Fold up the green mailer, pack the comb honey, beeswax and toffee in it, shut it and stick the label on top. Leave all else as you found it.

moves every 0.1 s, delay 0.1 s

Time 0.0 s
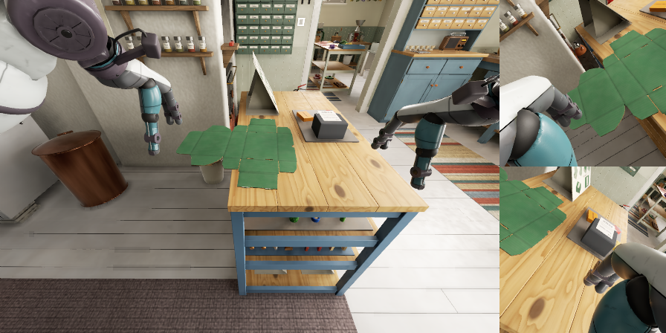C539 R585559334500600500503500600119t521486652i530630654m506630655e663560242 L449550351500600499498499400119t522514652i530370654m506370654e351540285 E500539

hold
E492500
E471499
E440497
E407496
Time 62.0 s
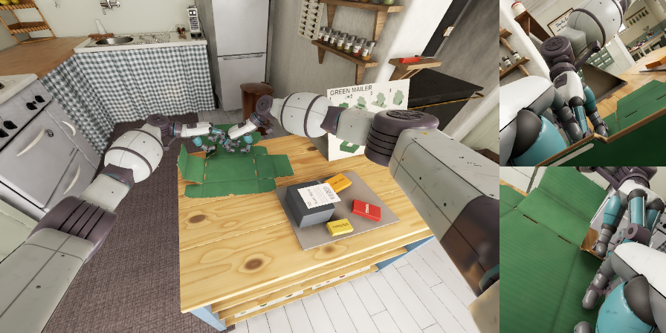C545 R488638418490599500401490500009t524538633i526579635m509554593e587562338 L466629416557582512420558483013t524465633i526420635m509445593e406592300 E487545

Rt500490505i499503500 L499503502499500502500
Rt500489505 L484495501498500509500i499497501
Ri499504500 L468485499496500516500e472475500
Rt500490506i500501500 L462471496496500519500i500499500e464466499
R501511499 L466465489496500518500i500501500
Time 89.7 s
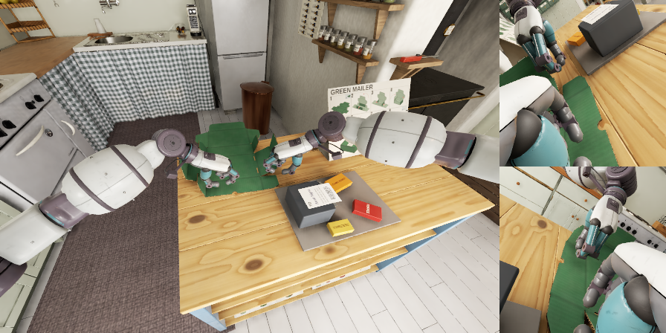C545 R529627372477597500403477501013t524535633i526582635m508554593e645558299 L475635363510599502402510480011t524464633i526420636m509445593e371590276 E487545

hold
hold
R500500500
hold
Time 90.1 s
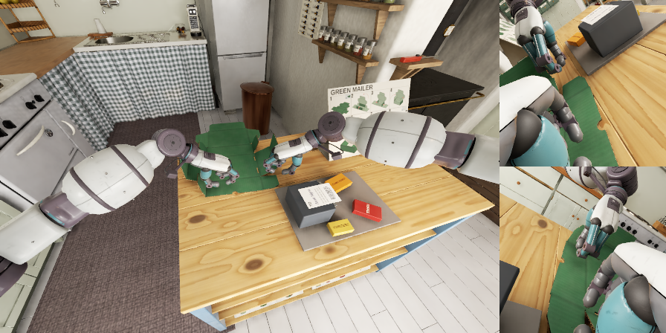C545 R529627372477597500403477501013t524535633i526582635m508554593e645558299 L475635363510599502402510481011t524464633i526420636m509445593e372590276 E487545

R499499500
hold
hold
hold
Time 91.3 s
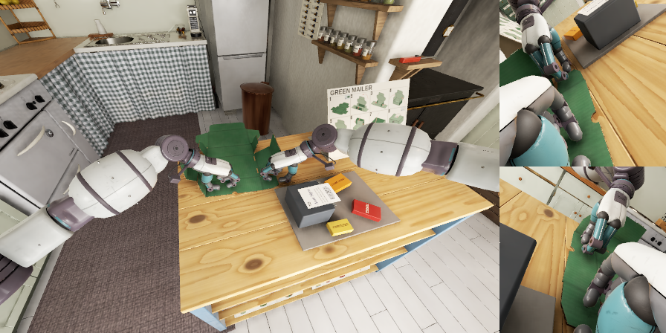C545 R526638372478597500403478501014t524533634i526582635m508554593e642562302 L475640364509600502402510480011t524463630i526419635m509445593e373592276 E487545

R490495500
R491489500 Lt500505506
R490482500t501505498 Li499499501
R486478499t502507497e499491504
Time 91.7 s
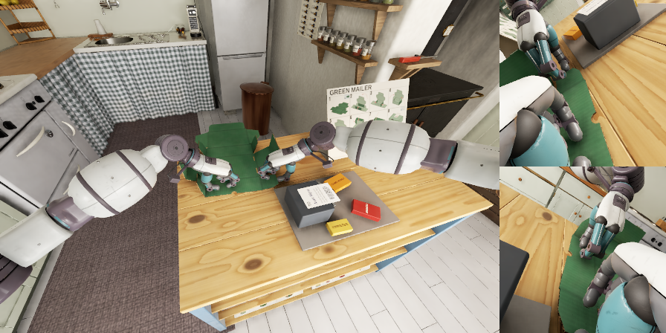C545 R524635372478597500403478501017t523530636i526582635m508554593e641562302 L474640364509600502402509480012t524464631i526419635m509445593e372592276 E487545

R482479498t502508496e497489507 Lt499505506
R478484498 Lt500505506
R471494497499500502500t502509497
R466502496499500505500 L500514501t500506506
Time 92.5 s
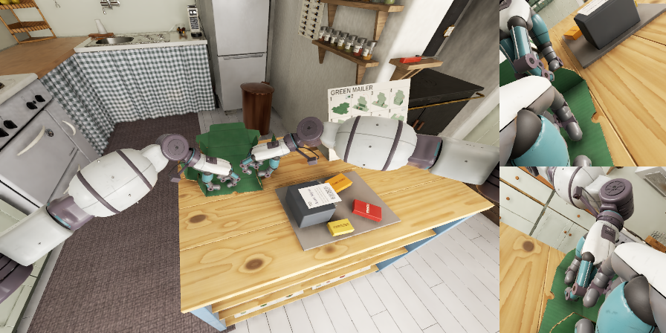C545 R503625369461592500408461501009t525539632i526582635m508554593e636566306 L475640364509600502402509480011t525463633i526418635m509445593e373592276 E487545

R482508498500500517500t499496502 Lt499510506
R484511500500500516500t499497501
R490509501499501511500t499498501
R497504502 Lt500510506
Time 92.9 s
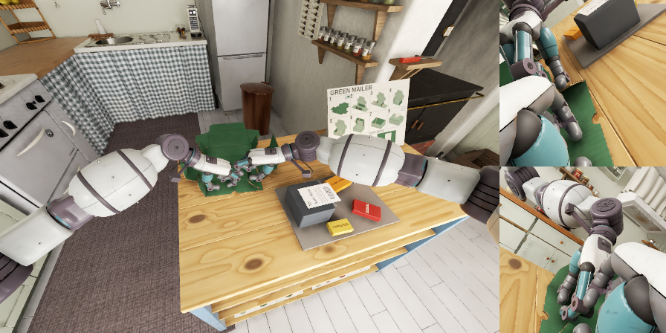C545 R497627368443582500418443501012t524535634i526581635m508554593e634578303 L475640364509600502402509480012t524464632i526419635m509445593e373592277 E487545

R499502501500500501500t500499500
Rt500499500
R500502502500500499500 Lt500513506i500497500
R509496504500500492500 Lt500518505i499492500
R519491505500500485500 Lt499523507i498487500
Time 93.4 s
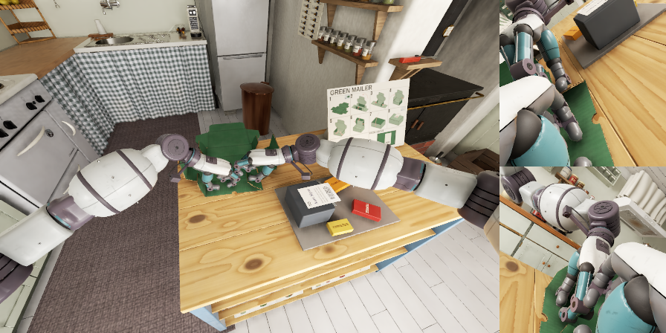C545 R497627368442582500418442501013t524534634i526581635m508554593e634579302 L475640364509600502402509480013t524465633i526418635m509445593e373592277 E487545

R526492507501500481500e510456509 Lt497528508i498486503
R528501506501500481500e507461508 Lt500535512i498491509
R524506502505498483500t500500499e507472503 Lt497538514i498495513
R517509496509495486500 L495515501t498537514i498492516
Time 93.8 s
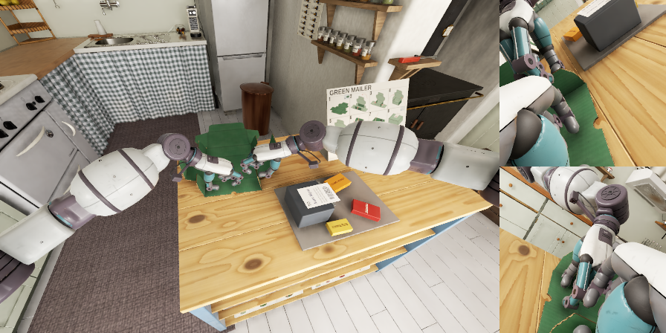C545 R509626370466594502406466501014t524534634i526582635m508554593e638561306 L476639365508600503402509481030t523474637i523402642m509445593e373592278 E487545

R514510494512494487500t500501500 L500504504497501498500t495539511i499492510
R513510494511494488500 L504493510494502498500t495544505i500493504
R508507498507496492500 L501492519489503498500t497540499i500496501
L498490526486504498500t501517497e526487532
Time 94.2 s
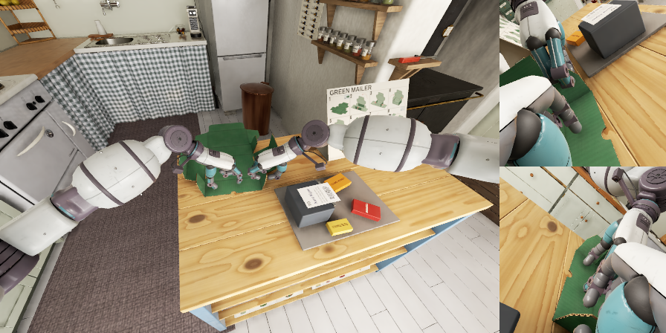C545 R515629367481597514402482490013t524535633i526582635m508554593e641557304 L477634366507600498402507481059t521498652i522393654m509445593e375589282 E487545

L498491527485505499500t502491502e530484535
L499498522487504501500t501484504
L500503513492502501500t500482503
hold
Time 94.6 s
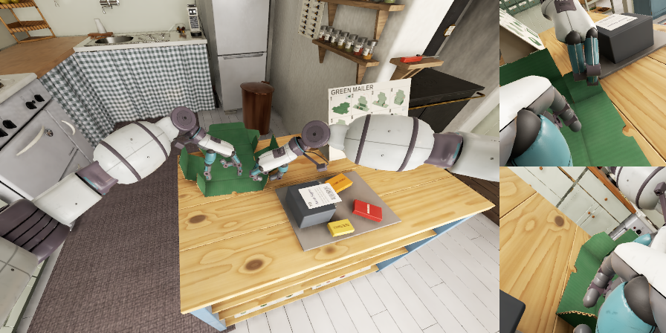C545 R516629367483597515402485488013t524535633i526582635m508554593e641556303 L477631375507597476401504486065t522503652i521390655m509445593e389584295 E487545

hold
Lt500498500
hold
hold
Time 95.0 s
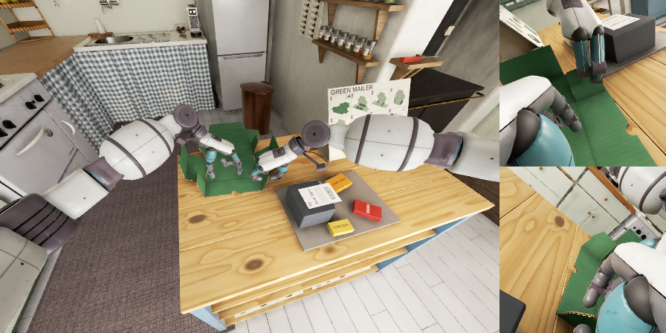C545 R516629367483597515402485488013t524535633i526582635m508554593e642556304 L477632376507597475401504486057t521495653i521390655m509445593e390584295 E487545

hold
hold
Rt500503500i500497500
Rt500504500i500495500
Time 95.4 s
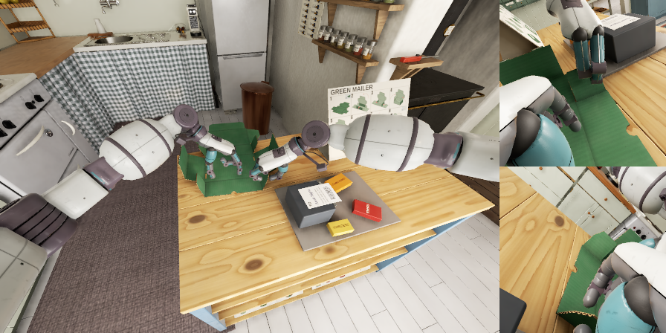C545 R516629367483597515402485488012t524535634i526581635m508554593e641556303 L477632376507597475401503486057t521494653i521390655m509445593e390584295 E487545

hold
Rt500503500i501495500
Ri501495500
Ri501495500
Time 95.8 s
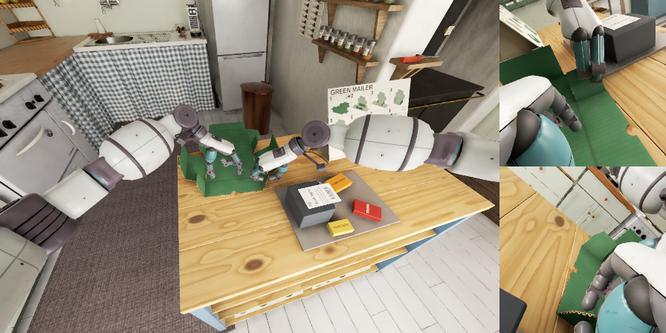C545 R516630367483597515402485488005t524539634i527576635m508554593e641556303 L477632376507597475401503486057t521494653i521390655m509445593e389584295 E487545

Rt500503499i500495500
Rt500504500i500495500
Rt500504500i500495500
Rt500504500i501495500
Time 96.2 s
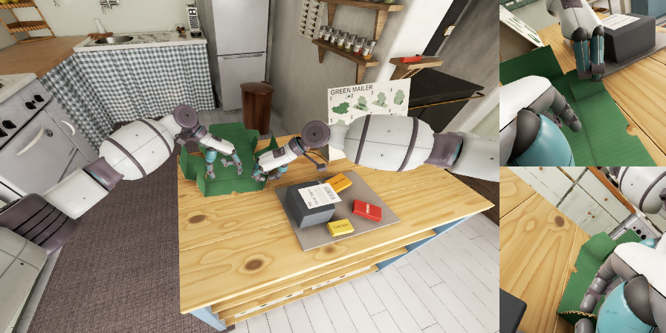C545 R516630367483597515402485488000t524543633i527569635m508554593e641556303 L477632376507597475401503486057t521494653i521390655m509445593e389584295 E487545

Rt500504500
Rt500501499i500499499
Rt501507495i501493495m500500497
Rt502514492i503487491m500499496
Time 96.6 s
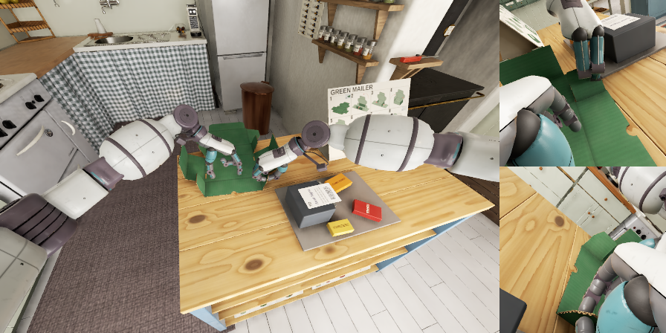C545 R516630367483597515402485488000t524545633i528566635m508554592e641556303 L477632376507597475401503486057t521494653i521390655m509445593e389584295 E487545

Rt503518490i504484489 L500503500
Ri503485490m500500496 L500507500
Rt502519490i503484490m500500496 L500511500
Rm500500496 L500512500
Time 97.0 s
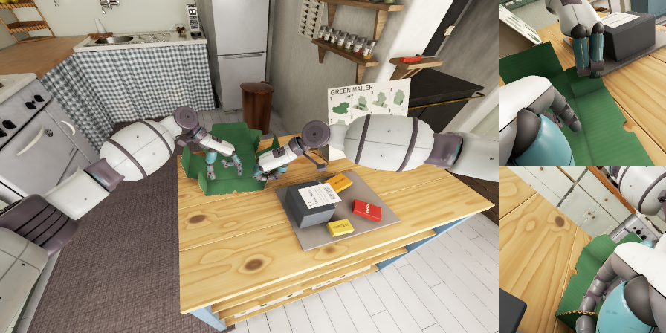C545 R516629367483597515402485488000t525546632i528565634m508555588e641557303 L477634376507597475401504486057t521495653i521390655m509445593e390585295 E487545

Rt502518491i503484490m500500496 L500513500
Ri503483489m500500496 L500518499
L499520499499500499500t499499501
Rm500500496 Lt498498501
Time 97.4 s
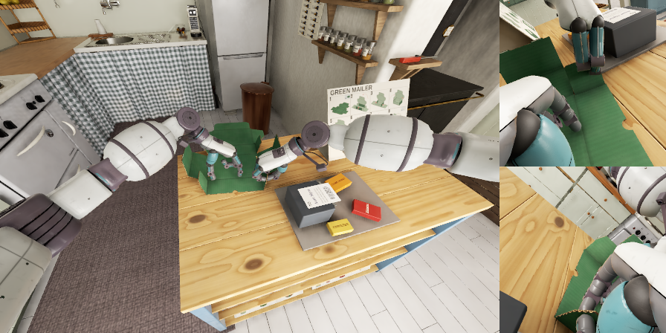C545 R516629367483597516402485488000t525547633i528566635m509555583e641557304 L477635377504597475401500486058t523496653i521390655m509445593e391585297 E487545

hold
Rm500500497 Lt497497501i500499500
R499497506 Lt496497501
R496490514498500499500
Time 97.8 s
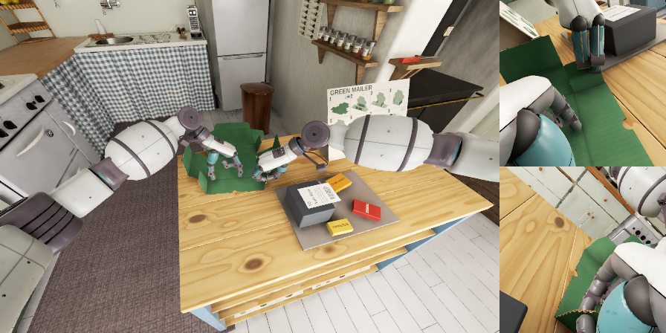C545 R516629367483597515402485488000t525547633i528566635m509555580e641557305 L477635377503597475401500486057t523495654i522390655m509445593e391584297 E487545

R492487523495500499500e485495516
R490488529489500498500 Lt497497500i500502500
R490491531484500497500 Lt499493500i501507500m500500497
R489495531482500497500 Lt499488500i502512501m500501496
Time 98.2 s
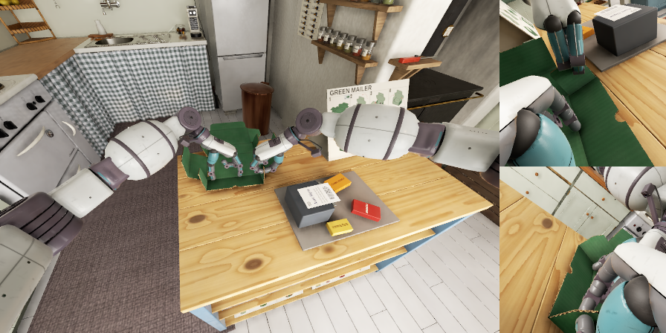C545 R514626375485599504402485490000t525547633i528565635m509555579e635556310 L477635377503597475401500486058t523495654i520389654m509445593e391584297 E487545

R490499531485500498500 Lt498486500i503514501
R492505530490500498500 Lt498489500i503511501m500500496
R493514530495501499500e474506517 Lt498492500i503508501m500500496
R494522528 Lt499498500i502505501m500500496
